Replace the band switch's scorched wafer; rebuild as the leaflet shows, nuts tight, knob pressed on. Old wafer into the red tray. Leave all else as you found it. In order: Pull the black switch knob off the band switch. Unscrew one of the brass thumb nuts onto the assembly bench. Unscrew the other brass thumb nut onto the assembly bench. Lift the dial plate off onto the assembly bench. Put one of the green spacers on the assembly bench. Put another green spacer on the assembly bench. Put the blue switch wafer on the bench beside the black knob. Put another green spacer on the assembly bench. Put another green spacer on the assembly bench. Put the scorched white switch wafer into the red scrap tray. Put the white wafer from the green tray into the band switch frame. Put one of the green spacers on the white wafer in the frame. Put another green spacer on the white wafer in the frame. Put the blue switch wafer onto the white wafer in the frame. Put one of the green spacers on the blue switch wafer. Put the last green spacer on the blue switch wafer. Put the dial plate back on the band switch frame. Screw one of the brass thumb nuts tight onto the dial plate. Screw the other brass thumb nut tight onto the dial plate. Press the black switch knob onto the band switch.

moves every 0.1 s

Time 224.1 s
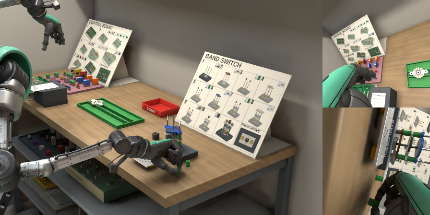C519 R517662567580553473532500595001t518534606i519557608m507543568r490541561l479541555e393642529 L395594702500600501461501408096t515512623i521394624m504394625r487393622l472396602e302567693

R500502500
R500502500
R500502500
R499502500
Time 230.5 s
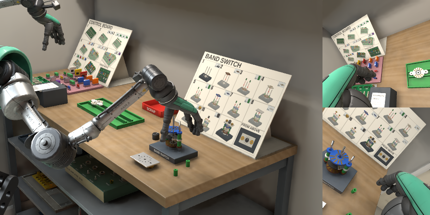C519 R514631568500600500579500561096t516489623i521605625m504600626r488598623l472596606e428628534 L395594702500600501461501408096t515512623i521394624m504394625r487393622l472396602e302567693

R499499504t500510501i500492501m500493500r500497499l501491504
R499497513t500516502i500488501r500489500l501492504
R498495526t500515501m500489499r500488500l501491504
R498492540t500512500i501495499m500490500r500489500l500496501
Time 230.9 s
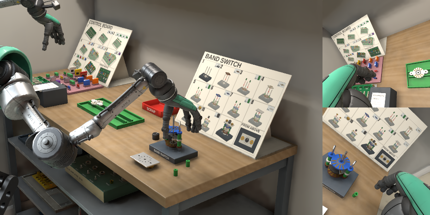C519 R514630573500600500579500561077t515502625i520593627m504595625r488595622l473591608e430628535 L395594702500600501461501408096t515512623i521394624m504394625r487393622l472396602e302567693

R497490550t500503500i501494499m500490500r500495500l500496501
R496490555t500504499i500498499m500495500r500495500
R496490554t500502500i500497500m500496500r500496500l500499500e517486509
R497490550t500499500i500501500m500499500e517484509
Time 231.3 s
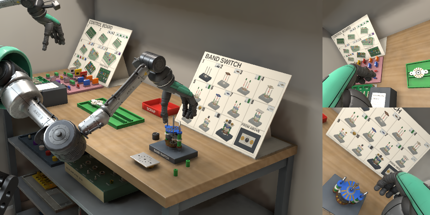C519 R512626595500600500579500561065t515508624i521589625m504587625r488588622l473588609e436624539 L395594702500600501461501408096t515512623i521394624m504394625r487393622l472396602e302567693

R498495539t500504500i500496500m500497500
R498503524t500501500i500499500m500499500
R499507512
R499505504i500499500
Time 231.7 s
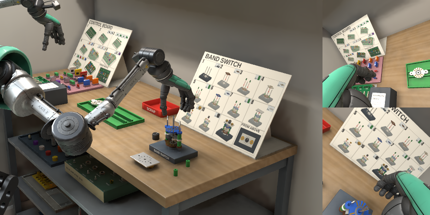C519 R512626607500600500579500561062t515509624i521587626m504585625r488586622l473588609e440620541 L395594702500600501461501408096t515512623i521394624m504394625r487393622l472396602e302567693

Ri500498500
R500500499
hold
R500504500
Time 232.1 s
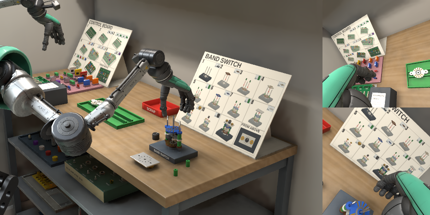C519 R512626607500600500579500561061t515509624i521586626m504585625r488586622l473588609e440621541 L394594702500600501461501408096t515512623i521394624m504394625r487393622l472396602e302567693

R499513499
R498523499
R499529499
R500529500
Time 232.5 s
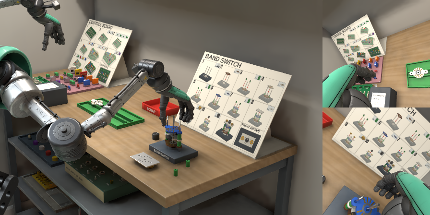C519 R512636607500600500579500561061t515509624i521586626m504585625r488586622l473588609e437624540 L394594702500600501461501408096t515512623i521394624m504394625r487393622l472396602e302567693

R500523500
R499514500
hold
hold
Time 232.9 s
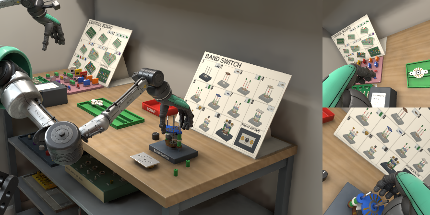C519 R511642607500600500579500561061t515509624i521586626m504585625r488586622l473588609e435626539 L394594702500600501461501408096t515512623i521394624m504394625r487393622l472396602e302567693

hold
Rt500505500i500495500m500495500r500495500l500495500
Rt500510500i500490500m500489500r500489500l500489500
Rt500511500i500488500m500489500r500488500l500489500
Rt500503500i500499500m500499500r500495500l500495500
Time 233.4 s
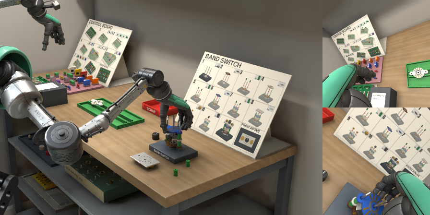C519 R511642607500600500579500561047t516515625i521577626m504577626r488577622l473578609e435626539 L395594702500600501461501408096t515512623i521394624m504394625r487393622l472396602e302567693

R500500500t500507499i500499499m500500499r500498500l500498500
Rt500512498i500498499e500497498
Rt500510498i500495499m500497499
Rt500511498i500493499m500495499r500497500l500498500
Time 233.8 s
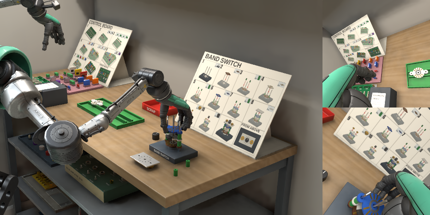C519 R511642607500600500579500561046t516518624i521578625m504578625r488575622l473576609e435626539 L394594702500600501461501408096t515512623i521394624m504394625r487393622l472396602e302567693

Rt500510499
Rl500498500
Ri499494500
hold
